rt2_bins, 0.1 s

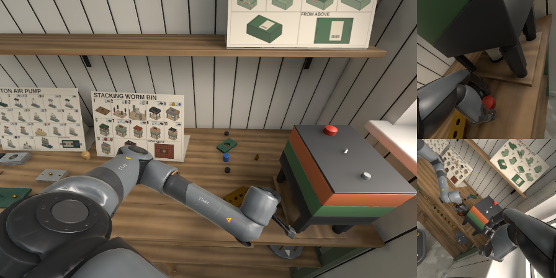R 290 -320 439, 1 0 -100, 77 64 1, 24, tips 16 26 124, 25 67 124, 6 67 125, -13 40 66. L 463 2 22, 0 -1 -100, -99 15 0, 34, tips 17 -20 123, 26 -71 125, 6 -71 124, -13 -40 66. Base. Head 30 42. Camera 123 42 614, 64 37 -67, 50 -87 0

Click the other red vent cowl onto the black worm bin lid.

0 128 128 128 128 128 128 191 128 128 128 128 128 128 128 128 128 128 128 128 128 128 128 128 128 128 182 128 127 128 128 129 128 128 129 128 128 128 128 128 128 128 128 128
